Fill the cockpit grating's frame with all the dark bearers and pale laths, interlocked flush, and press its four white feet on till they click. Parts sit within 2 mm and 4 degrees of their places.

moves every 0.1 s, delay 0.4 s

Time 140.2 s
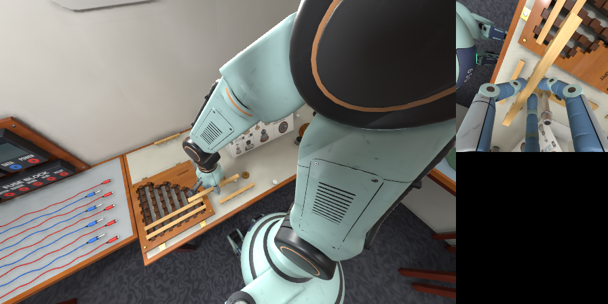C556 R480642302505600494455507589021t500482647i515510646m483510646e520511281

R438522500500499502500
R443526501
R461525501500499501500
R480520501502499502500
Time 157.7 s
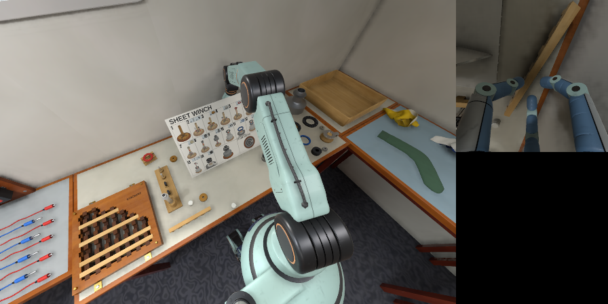C556 R504660427499600507476493597030t500477647i520512646m480511647e523566344

R497515501
R498518501
R499515501t500505500i496498500m505498500
R500509500
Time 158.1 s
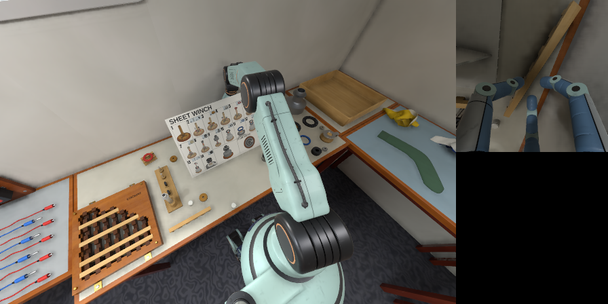C556 R504660427498600507476493597030t500477647i520512646m480511647e523567344

Rt500505500i496498500m505497500
Rt500500499i496497500m505497500
Rt500499500i496497500m500499500
Ri496497500
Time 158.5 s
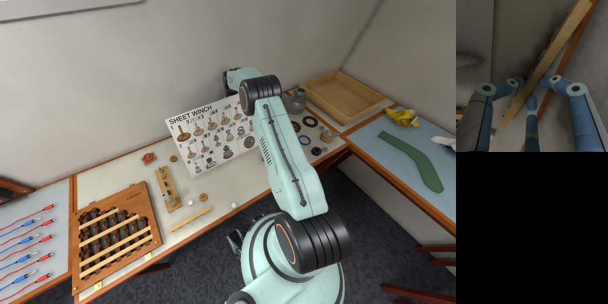C556 R503667427498600506475493597026t500480647i518511646m482511647e522571345

Ri495497500
Ri495496500
Ri494496499
Ri494495499
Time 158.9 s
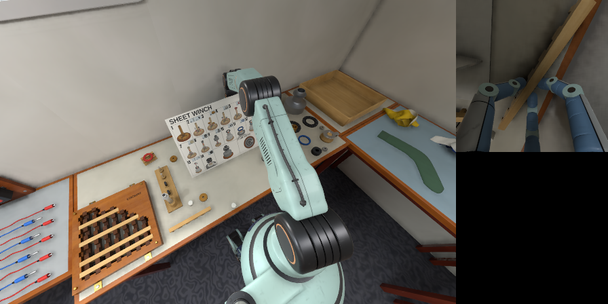C556 R503667427498600507475493597021t500480647i514509647m485509647e522571345

Rt500503499i497497498m502499499
Rm503498499
R500499500
R499494500
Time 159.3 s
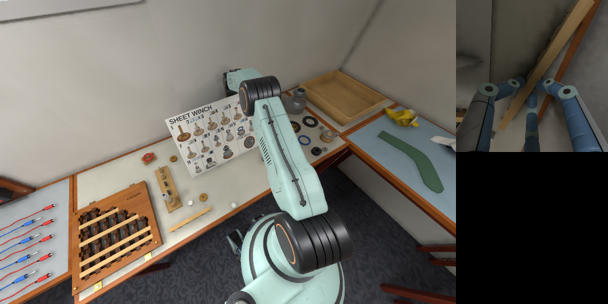C556 R503667427498600507475493597019t500479647i510507648m484509647e522571345

R499487500i499497499
R500474500
R501465499
R500475499
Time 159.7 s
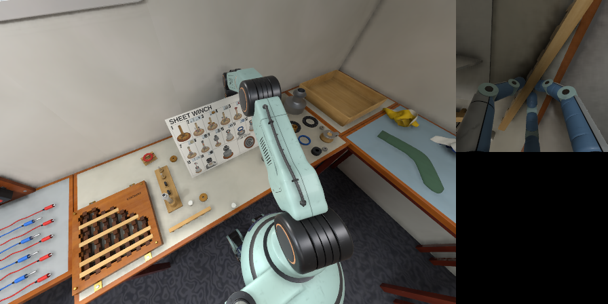C556 R503667427498600507475493597016t500479647i509507647m486508646e522570345

R500490500500499500500
hold
R500501501500500500500
R498500498
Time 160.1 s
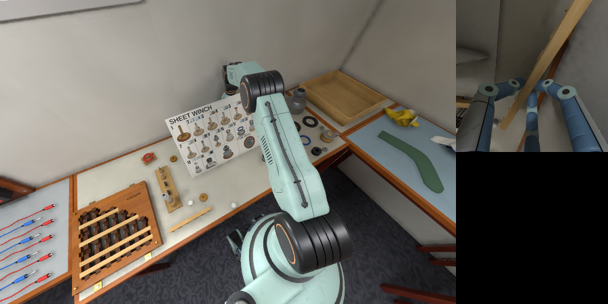C556 R503656427498600507475493597016t500479647i510507647m486508646e523564343

R488494490
R475487481500499500500
R461486471500497499500
R452490465499497499500
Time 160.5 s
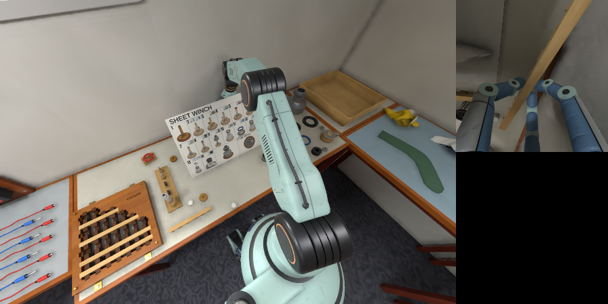C556 R503655427498600507475493596016t500479647i510507647m486508646e523564343

R446494462499497499500
R446497463499497499500
R445500465499497499500
R443501465499497499500
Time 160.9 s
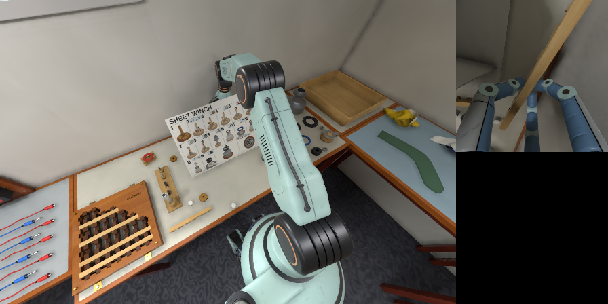C556 R490650418499600507472493596016t500479647i510507647m486508646e515555336

R444502466499497499500
R443502466499496500500
R444503466498496499500
R445504465498497499500
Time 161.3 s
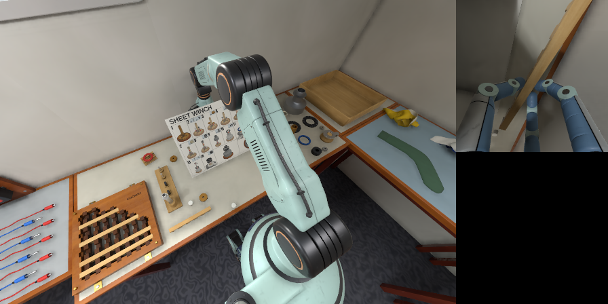C556 R466649402500600506468494594016t500479647i510507647m486508646e503552329

R447503462498497499500
R451501459498497499500
R456499453498497499500
R462498446498497500500
